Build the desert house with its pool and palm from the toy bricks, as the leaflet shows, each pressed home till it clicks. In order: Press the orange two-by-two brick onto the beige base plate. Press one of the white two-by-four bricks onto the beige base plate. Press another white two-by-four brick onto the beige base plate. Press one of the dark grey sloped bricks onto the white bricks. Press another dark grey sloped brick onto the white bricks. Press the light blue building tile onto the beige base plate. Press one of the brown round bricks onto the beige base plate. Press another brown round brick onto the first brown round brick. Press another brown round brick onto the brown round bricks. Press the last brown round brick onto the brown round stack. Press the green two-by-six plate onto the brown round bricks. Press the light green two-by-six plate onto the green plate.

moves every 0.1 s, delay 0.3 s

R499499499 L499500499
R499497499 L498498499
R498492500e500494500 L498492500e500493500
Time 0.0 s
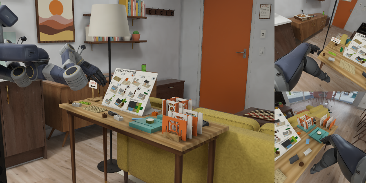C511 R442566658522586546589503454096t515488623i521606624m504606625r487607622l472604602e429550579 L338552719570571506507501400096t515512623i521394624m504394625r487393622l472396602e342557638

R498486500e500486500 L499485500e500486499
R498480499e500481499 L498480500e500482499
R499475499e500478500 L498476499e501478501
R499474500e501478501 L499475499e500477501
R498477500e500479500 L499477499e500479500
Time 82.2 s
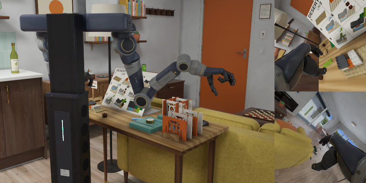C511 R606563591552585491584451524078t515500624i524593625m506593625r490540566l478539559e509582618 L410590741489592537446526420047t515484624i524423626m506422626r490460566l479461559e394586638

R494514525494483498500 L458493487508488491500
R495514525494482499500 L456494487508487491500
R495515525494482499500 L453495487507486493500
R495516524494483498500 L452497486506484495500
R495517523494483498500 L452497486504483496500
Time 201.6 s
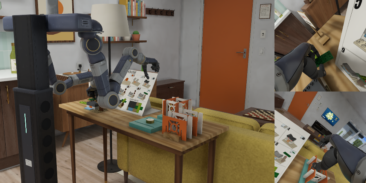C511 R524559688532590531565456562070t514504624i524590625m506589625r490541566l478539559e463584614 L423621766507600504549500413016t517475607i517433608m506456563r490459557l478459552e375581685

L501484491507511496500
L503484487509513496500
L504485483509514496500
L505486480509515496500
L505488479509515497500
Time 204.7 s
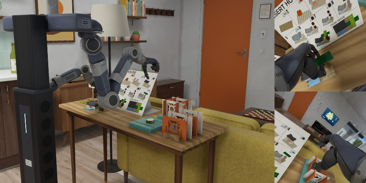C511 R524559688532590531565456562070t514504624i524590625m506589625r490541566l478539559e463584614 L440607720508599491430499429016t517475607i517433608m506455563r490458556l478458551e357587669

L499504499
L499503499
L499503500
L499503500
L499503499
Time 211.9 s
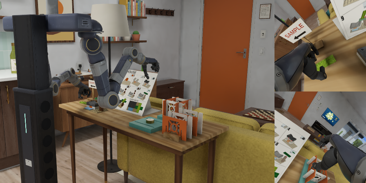C511 R524559688532590531565456562070t514504624i524590625m506589625r490541566l478539559e463584614 L402620776507600495440500420028t516483607i516424607m506456575r490460566l479461560e364584685

L499507499
L499515499500499500500
L499519499
L499519498
L499515499
L500510500
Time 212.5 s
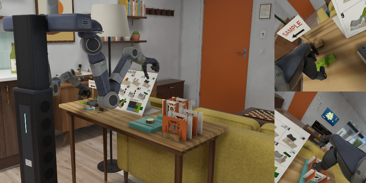C511 R524559688532590531565456562070t514504624i524590625m506589625r490541566l478539559e463584614 L401623776506600495441500419028t516483607i516424607m506456575r490460566l479461560e363584685

L500506500
L500504499
hold
Lt499500500
L499502499t500495500i500504500
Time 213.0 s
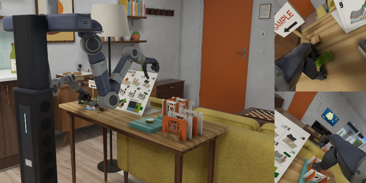C511 R524559688532590531565456562070t514504624i524590625m506589625r490541566l478539559e463584614 L401631776506600495441500419028t516483607i516424607m506456575r490460566l479461560e363584684

Lt501495500
Li501505500
Li501505500
hold
Lt500498500i500504500
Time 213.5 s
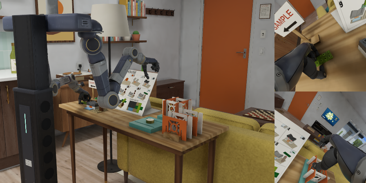C511 R524559688532590531565456562070t514504624i524590625m506589625r490541566l478539559e463584614 L401631776506600495441500419023t516479606i517427607m506456575r490460566l479461560e363584684

Lt499503500i500504500
Li500504500
Li501504500
Li500504501
Li500504501
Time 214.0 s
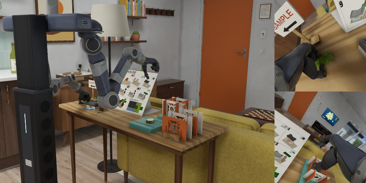C511 R524559688532590531565456562070t514504624i524590625m506589625r490541566l478539559e463584614 L401631776506600495441500419019t516479606i517433607m506456575r490460566l479461560e363584684

Lt500499500i500501499m500500499
Lt501494499i501503498m500500497r500500497l500500498
Lt501490498i501506496
Li501507497m500500497r500500497l501500497
L500498499t500492498i501511496m500500497r500500497
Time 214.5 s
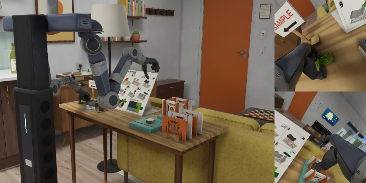C511 R524559688532590531565456562070t514504624i524590625m506589625r490541566l478539559e463584614 L401631776507600496441500419019t516480606i518437607m506456574r490460566l479461560e363584684

L500496499i502512495m500500497r500500497l501500498
L500493499m500500497r500500497l500500498
L500490499m500500497r500500497l500500498
L500486499
L499484500t499493496m500500497r500499497l500499498
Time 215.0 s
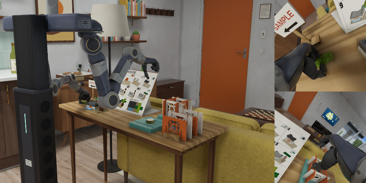C511 R524559688532590531565456562070t514504624i524590625m506589625r490541566l478539559e463584614 L401630776506600495441500419016t517476608i517435608m506456569r490460561l479460556e363584684

L499483500
L499485500m500500497l500499498e505499503
L500490499
Lm500499498r499499499l500499499
hold
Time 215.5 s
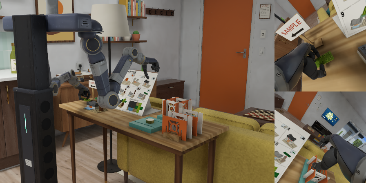C511 R524559688532590531565456562070t515504624i524590625m506589625r490541566l478539559e463584614 L401623776507600495441500419016t517476608i517435608m506456565r490459558l479460553e363584684

hold
Li502512495r500498499
L499499499
L500496497503502500500
L500492494506505499500
L501489490508508498500
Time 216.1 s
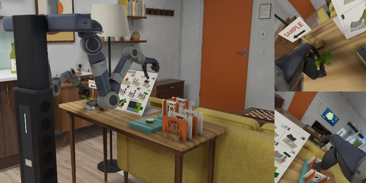C511 R524559688532590531565456562070t514504624i524590625m506589625r490541566l478539559e463585614 L401621776506600495441500419017t517476608i517435608m506455562r490457556l478458551e364584685

L502487486511510498500
L503486483513512498500
L504487481513513497500
L505488480513513497500
L505488480513513498500
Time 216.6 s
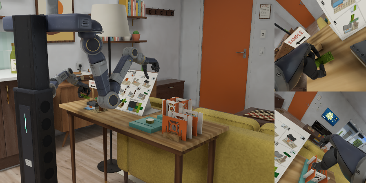C511 R524559688532590531565456562070t514504624i524590625m506589625r490541566l478539559e463585614 L402616772509599509431513429017t517476608i517434609m506455562r490457556l478458551e361586679

L506488479513514498500
L506489478512514498500
L507490477511514499500
L508490476511515499500
L509490474510516500500t498493496
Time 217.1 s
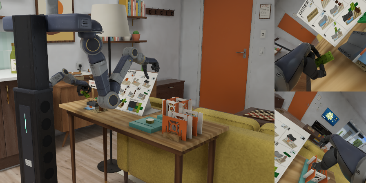C511 R524559688532590531565456562070t514504624i524590625m506589625r490541566l478539559e463585614 L406609762518594530417531454016t517476608i517434609m506455562r490457556l478458551e355587666

L510491474509516501500
L511491473507517502500
L512491472505518503500
L513492473503518504500
L513493473501518505500
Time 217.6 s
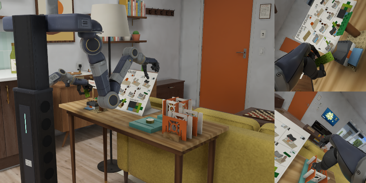C511 R524559688532590531565456562070t514504624i524590625m506589625r490541566l478539559e463584614 L411603748528587541408536486016t516476608i517434609m506455562r490457556l478458551e350587657

L514493475499517507500
L514493476497517508500
L514494478495516509500
L515496480495515510500
L515497481494514511500
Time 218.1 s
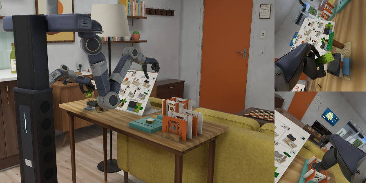C511 R524559688532590531565456562070t515504624i524590625m506589625r490541566l478539559e463584615 L419599734532589534406527519016t516476608i517434609m506455562r490457556l478458551e351587659

L515497483493514511500
L515498485492514511500
L516499486492513511500
L517500488492512512500
L518501491492512512500
